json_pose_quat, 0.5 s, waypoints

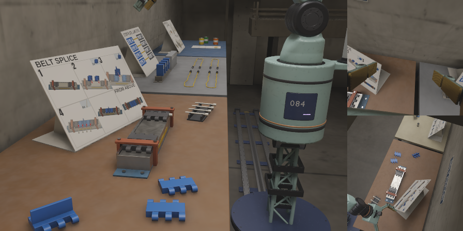R 90 -682 404, 1 -66 -75, -100 -3 1, 176. Base. Camera 1524 -334 433, -94 -14 -32, -14 99 0
{"arm": {"position": [0.090, -0.682, 0.404], "rotation": [0.249, 0.672, -0.651, 0.251], "gripper": 0.176}, "base": [0.000, 0.000, 0.000]}

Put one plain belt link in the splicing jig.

{"arm": {"position": [0.119, -0.672, 0.404], "rotation": [0.239, 0.705, -0.620, 0.250], "gripper": 0.170}}
